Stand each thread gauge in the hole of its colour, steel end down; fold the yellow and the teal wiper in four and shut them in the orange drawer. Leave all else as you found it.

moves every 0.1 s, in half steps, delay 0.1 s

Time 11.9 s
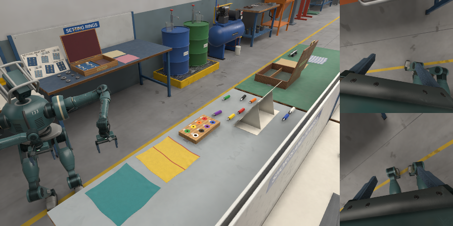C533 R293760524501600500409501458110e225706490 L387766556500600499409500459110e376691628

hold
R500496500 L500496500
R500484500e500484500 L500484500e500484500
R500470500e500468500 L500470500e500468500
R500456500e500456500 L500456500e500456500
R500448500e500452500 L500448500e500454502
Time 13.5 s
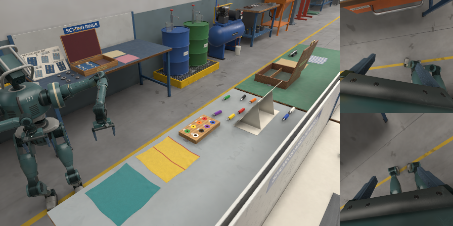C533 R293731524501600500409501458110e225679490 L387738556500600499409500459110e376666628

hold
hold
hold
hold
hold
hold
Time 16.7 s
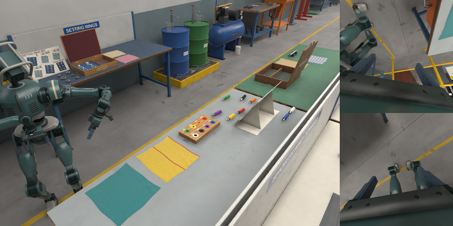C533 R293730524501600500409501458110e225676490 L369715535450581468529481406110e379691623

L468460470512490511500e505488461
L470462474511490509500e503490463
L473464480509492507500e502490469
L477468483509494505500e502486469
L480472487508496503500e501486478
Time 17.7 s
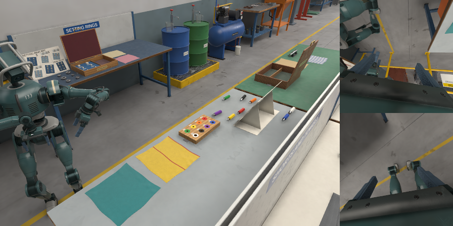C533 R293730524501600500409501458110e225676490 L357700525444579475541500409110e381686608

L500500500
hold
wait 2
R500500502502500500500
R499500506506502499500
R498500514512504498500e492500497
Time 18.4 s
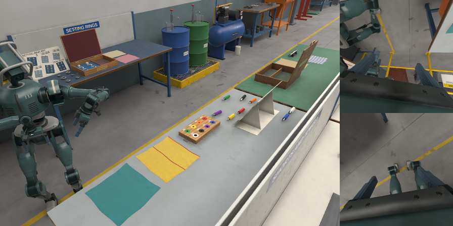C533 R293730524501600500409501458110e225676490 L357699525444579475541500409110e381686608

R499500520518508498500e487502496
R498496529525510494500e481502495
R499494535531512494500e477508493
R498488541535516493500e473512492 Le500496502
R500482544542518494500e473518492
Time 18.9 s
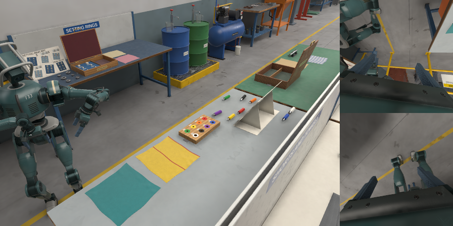C533 R292729530505598518407511466110e221677489 L357699525444579475541500409110e381686607

R502472546548522493500e464516491 L500500500e501492504
R506464546553528493500e460516491 Le500502500
R508452543557532492500e456518492
R513438539561534491500e453518492
R516426530566538493500e451522495
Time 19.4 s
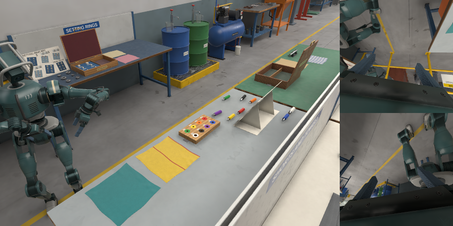C533 R293721542518581556403525495110e212681487 L357699525444579475541500409110e381685608

R520416513568544495500e443522496
R523406495572548496500e439522498
R525402474576552497500e436522501
R525400450579554499500e438522505
R524404422581558501500e432522507
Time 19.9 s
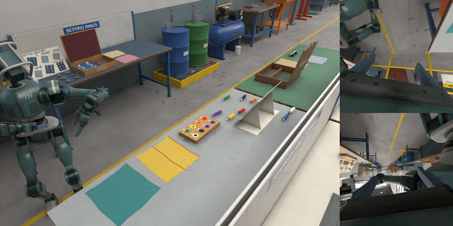C533 R298699544549535580413515547110e198686486 L357699525444579475541500409110e381685608

R518410397583560505500e433522511
R509426374584562509500e433524515
R500444353587564512500e428518518
R485466336587564514500e428514522
R470488326587562514500e431516526
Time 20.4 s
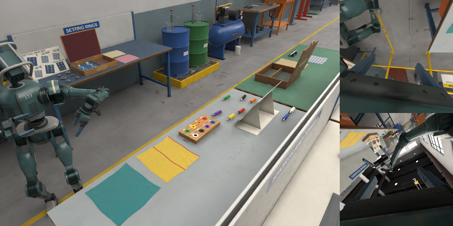C533 R302677516586488549451460577110e180691489 L357699525444579475541500409110e381686608

R453512319587562514500e431514530
R433534320587562516500e436508531
R415550326585560516500e438504535
R397562339585560514500e436504537
R380576349587558514500e439498539
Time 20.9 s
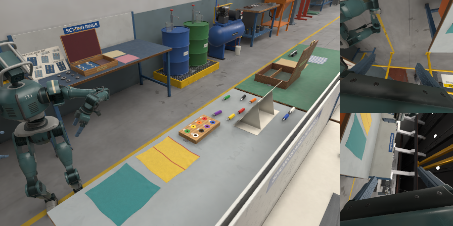C533 R289681470598489486495407537110e162693496 L357700525444579475541500409110e381685608

R364582367584556511500e443496540
R365578398578550507500e449496539
R362574422577548503500e451492541
R365568446573542502500e455490541
R372560467568538499500
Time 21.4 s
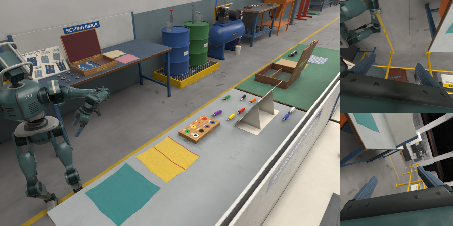C533 R256701438581526447505407463110e147692506 L357699525444579475541500409110e381685608

R381552486566534497500
R391540503562530495500
R403530513557526492500
R414520522553522491500
R427512528549518489500
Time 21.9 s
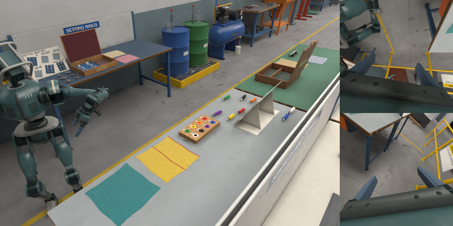C533 R226713435566555449486443419110e137687516 L357699525444579475541500409110e381685608

R438504531545516490500
R446498532539514489500
R454492531533510489500
R462490530529508490500
R471488526525506490500
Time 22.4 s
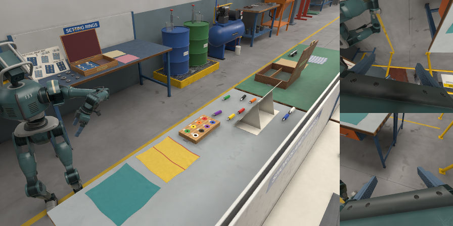C533 R210714442566566464470479407110e132682524 L357699525444579475541500409110e381685608

R477488523521504491500
R480488519517504492500
R486490514511502494500
R491494509508502497500
R497498505
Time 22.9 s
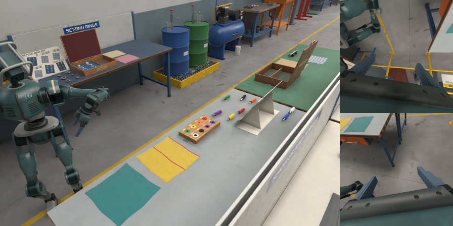C533 R204711448569567473465498406110e130680528 L357699525444579475541500409110e381685608

hold
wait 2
B500501500
B501503501
B502505502
B503507502
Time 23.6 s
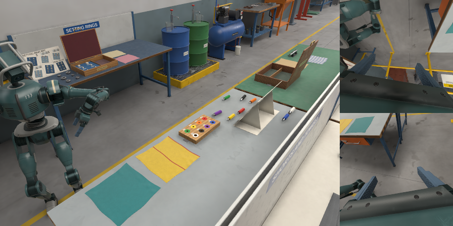C533 R204711448569567474465500406110e130680529 L357699525444579475541500409110e381685608

B503509502
B504511503
B505513504
B505515504
B506517504
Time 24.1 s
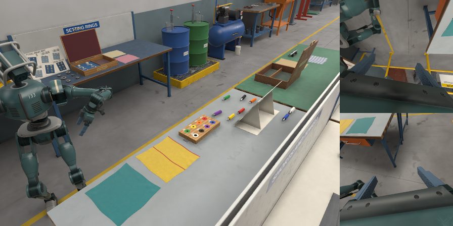C533 R210711448570567474466500406110e136680528 L363699527444579474542500409110e386685610

R500498502 B507518505
B507520506
B507522506
B508524507
B509525507
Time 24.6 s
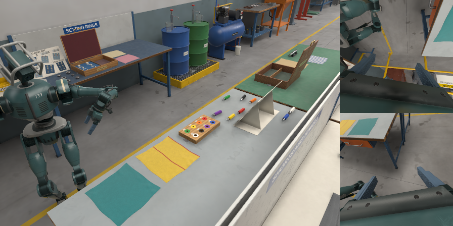C533 R224711449570567476468500405110e148680527 L375699530445579473544500410110e396685613

B510526508
B510528508
B510529508
B511531508
B512532509
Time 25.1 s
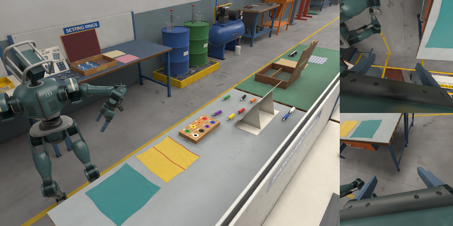C533 R243711449571567478470500405110e165680525 L391699535445579472546500411110e411685619

B512533510
B512534510
B512536510
B513537510
B513538510
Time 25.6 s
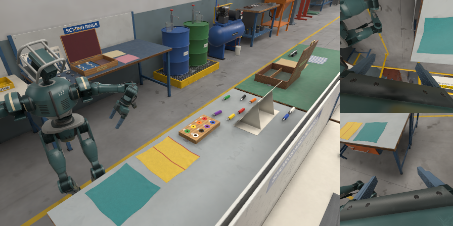C533 R266711451571567480474500404110e186680524 L412699542446579470549500413110e428685626

B514539511
B514539511
B514540511
B514541511
B514541512
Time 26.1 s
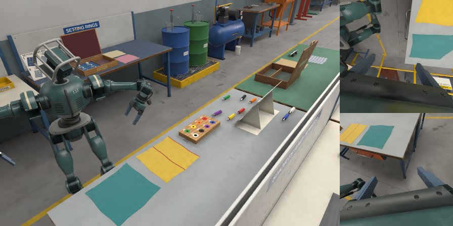C533 R294711454572567483477500403110e210680524 L436699550448579468553500415110e449685636

B515542512
B515542512
B515543512
B515543512
B515543512
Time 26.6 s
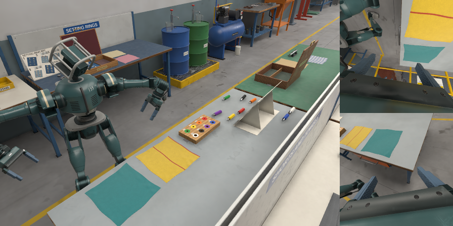C533 R323711459573567486482500402110e236680525 L461699561449579465556500417110e470685647

B515543512
B515543512
B515542512
B515542512
B515543512
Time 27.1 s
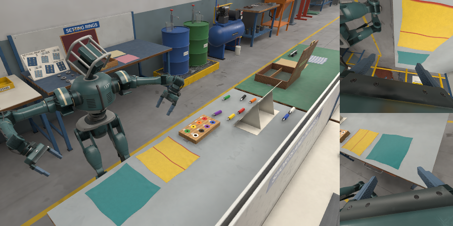C533 R353711465573567489486500401110e263680527 L486699573451579463560500420110e491685659

B515542512
R500500500 B515541512
B514541511
B514540511
B514539511
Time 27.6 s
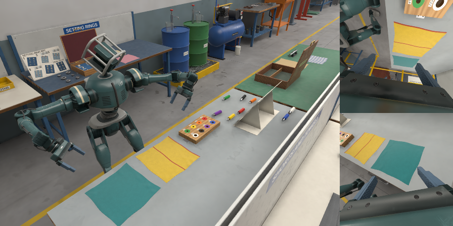C533 R381711471574567493490500400110e289680530 L510699585452579461563500423110e512685672

B514539511
B513538510
B513537510
B512535510
B512534510
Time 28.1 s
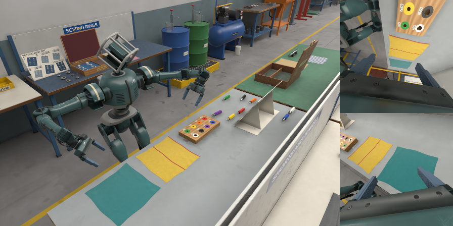C533 R407711479574567495494500400110e313680534 L531699598454579459566500425110e530685684

B512533510
B511532509
B511531508
B510530508
B510528508
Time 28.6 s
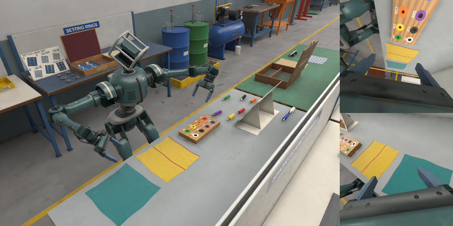C533 R429711486574567498497500400110e333680538 L549699609455579458569500427110e545685695

B509526508
B509525507
B508523506
B508522506
B507520506
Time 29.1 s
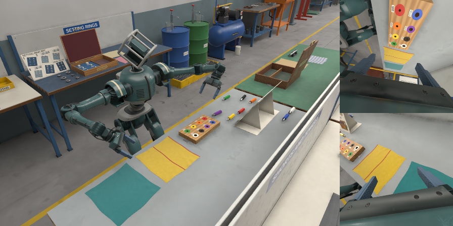C533 R447711493574567500500500400110e349680542 L563699619456579457571500429110e556685705

B507518505
B506516504
B505514504
B504513504
B504511503
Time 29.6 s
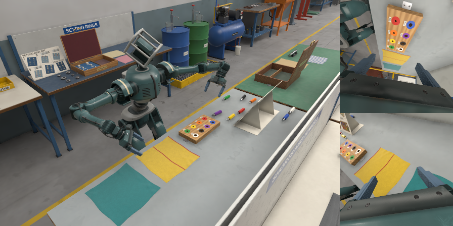C533 R458711497574567501502500400110e360680545 L572699625457579456572500430110e564685711

B504509503
B503507502
B502505501
B501503501
hold
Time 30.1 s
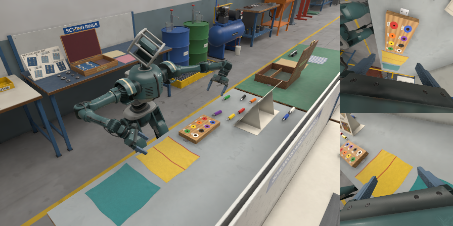C533 R464711499574567502503500400110e365680546 L577699628457579455572500431110e568685714

hold
hold
hold
B500502499
B500506498
B501511496
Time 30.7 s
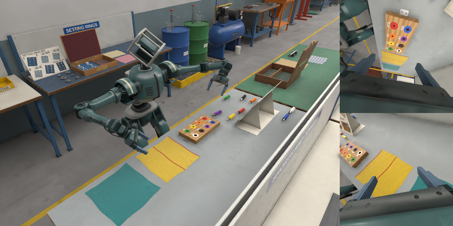C533 R464711499574567502503500400110e366680546 L577699629458579455573500431110e568685715

B501516495
B502520493
B502523492
B502526490
B502530489
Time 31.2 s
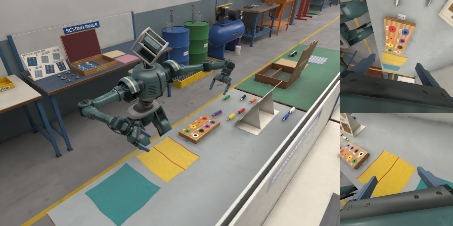C533 R467711505574567500501500400110e370680553 L583699632457579456571500430110e576685718

B502533488
B502536487
B502537486
B503538486
B503539486
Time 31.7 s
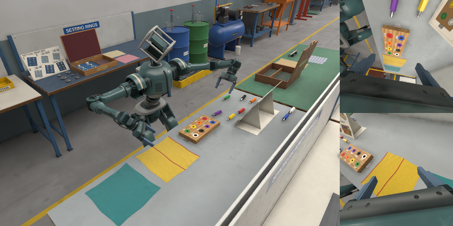C533 R474711516574567497496500400110e378680569 L595699638455579458568500427110e591685724

B503540486
B503539486
B503539486
B503538486
B503536487
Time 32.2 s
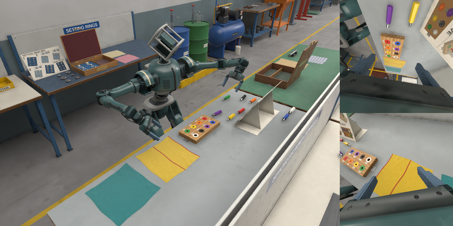C533 R482711528574567493491500400110e389680586 L609699644453579461564500423110e610685730

B502533488
B502531489
B502528490
B502524491
B501520492
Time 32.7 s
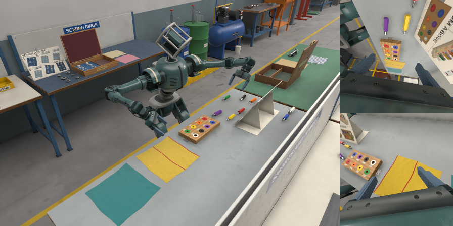C533 R489711539573567490487500401110e399680600 L621699648451579463561500421110e626685734

B501516494
B501512496
B501508498
hold
hold
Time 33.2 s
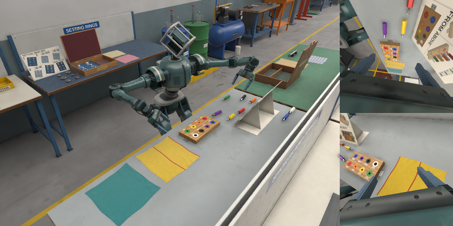C533 R493711543573567489485500401110e404680606 L627699650450579464559500419110e633685736

hold
hold
hold
L516518528500496500460
L532536558500494500460
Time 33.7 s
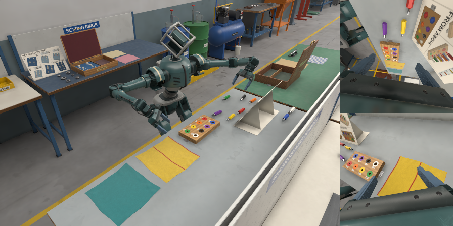C533 R493711543573567489485500401110e404680606 L627699650450579464559500419110e633685736

L541546575500492500460
L540546573500492500467
L538544569500492500500
L538544569500492500500
L540546573500492500500
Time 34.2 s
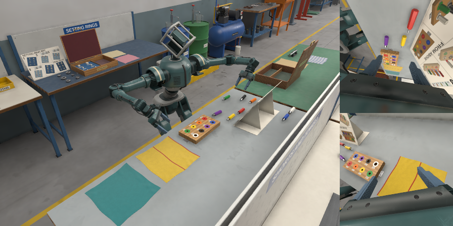C533 R493711543573567489485500401110e404680606 L636710667453579460564500424070e628685753

L540544571500492500500
L540544571502492500500
L538544569502490500500
L538546571500490500500
L538546571500492500500
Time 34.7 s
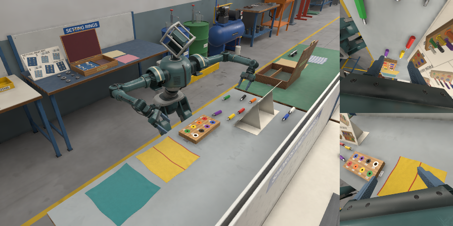C533 R493711543573567489485500401110e404680606 L646722685456579457570500429064e621680766

L540546571500492500500
L540544571500492500500
L538544571500492500500
L535542566502492500500
L524528541
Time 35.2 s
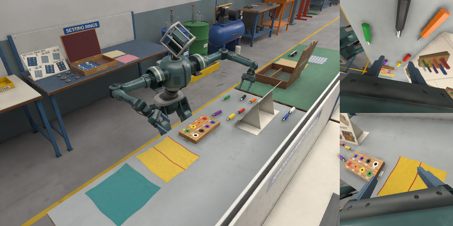C533 R493711543573567489485500401110e404680606 L656733704459578453575500434064e617677771

L510510515
hold
hold
hold
L506530511500498498500
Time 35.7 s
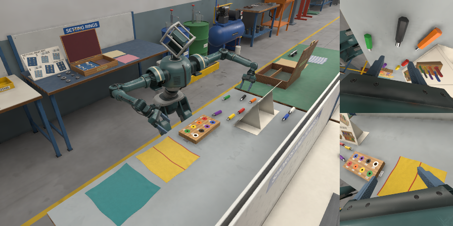C533 R493711543573567489485500401110e404680606 L659737710460579453577500436064e617677771

L513562522500494498500
L518580530500492500500
L516574526500494500500
L510546517500496498500
hold
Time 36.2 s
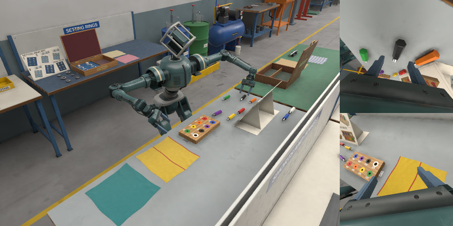C533 R493711543573567489485500401110e404680606 L662753715463579451580500439064e619679769

L500500502
hold
L500502500
L500516500500500502500
L500530500
L502538502
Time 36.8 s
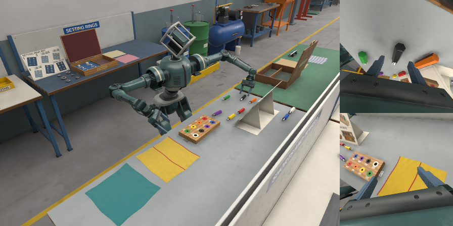C533 R493711543573567489485500401110e404680606 L662754715463579451580500440064e619680769

L502534502
L500522500
hold
hold
L500500500500500500460
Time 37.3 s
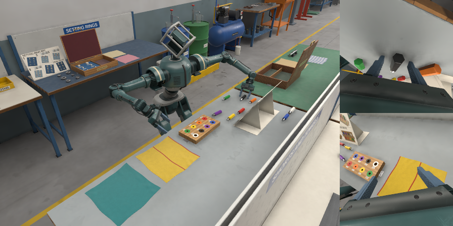C533 R493711543573567489485500401110e404680606 L663761716463579451580500440064e621683766

L500500500500500502460
L500500500500500502460
L500500500500500500460
L500500502500500500460
L500500502500500500466
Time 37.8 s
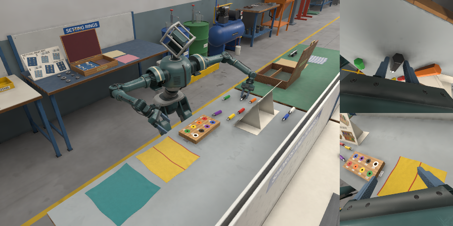C533 R493711543573567489485500401110e404680606 L663761715463578451580500440034e621683766

hold
hold
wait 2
L500476500
L500452500
L500438500
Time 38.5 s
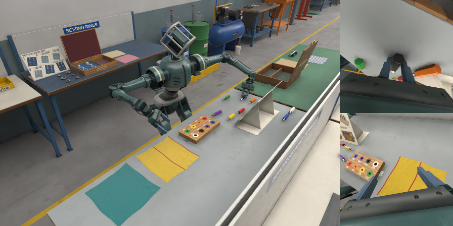C533 R493711543573567489485500401110e404680606 L663760716463579451580500440027e621682767

L497438494500500498500
L478446475499506492500
L459454453496514486500e480482527
L447460441496518482500
L445460439496518482500
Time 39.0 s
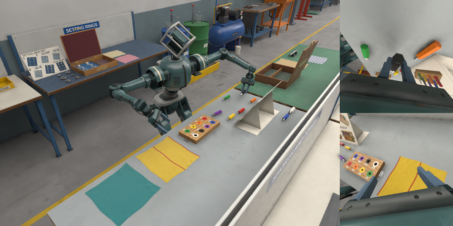C533 R493711543573567489485500401110e404680606 L658745711465580452577496436027e616676772

L445462441496518482500
L447460441494518483500
L447460441496516482500
L445462441495518480500
L448474443495520478500
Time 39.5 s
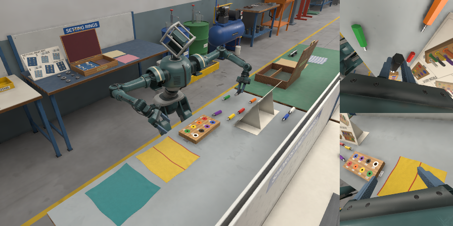C533 R493711543573567489485500401110e404680606 L645735695472584455564481426027e613673776

L450486442493524477500
L452494444492524475500
L452494444494524475500
L450494444494526475500
L450494442494526475500
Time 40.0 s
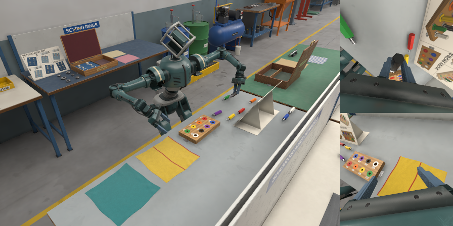C533 R493711543573567489485500401110e404680606 L632732680482588456542466416027e615675774

L452494444492524473500
L452494444492524475500
L452494444494526475500
L452494444494526475500
L452494444492524473500
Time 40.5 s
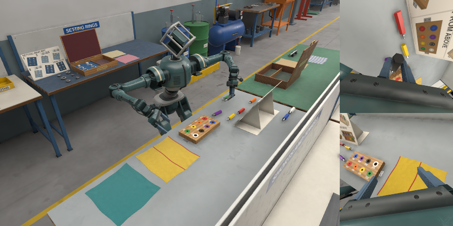C533 R493711543573567489485500401110e404680606 L619730665493589455513456411027e622681765

L450494444492524475500
L450494442494524475500
L452492442494526473500e527534416
L450492442494526473500e524528414
L450492444494524475500
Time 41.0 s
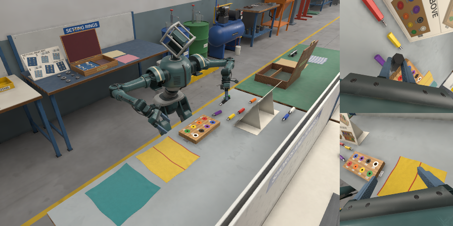C533 R493711543573567489485500401110e404680606 L607729650504587451481452414027e630691747

L450494444494524475500
L450492442494526473500
L450492444494524473500
L450492442494524475500
L450494442494524475500
